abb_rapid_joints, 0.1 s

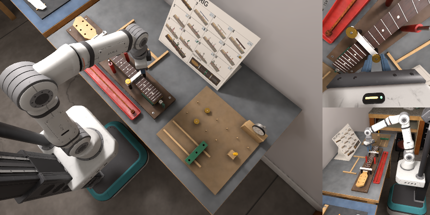R joints -4 8 111 0 61 -141, 493 29 90, 0 0 -100, 57 82 0, 25. Torso joints 355. Camera 251 -362 891, 20 23 -95, 72 -70 -2
MoveAbsJ [-3.8,7.8,111.0,0.0,61.3,-141.2], vmax, fine, tool0;
g_MoveTo 24.6;
Set_torso [355.4];

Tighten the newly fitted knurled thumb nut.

MoveAbsJ [-3.8,7.7,111.0,0.0,61.2,-141.4], vmax, fine, tool0;
g_MoveTo 0.0;
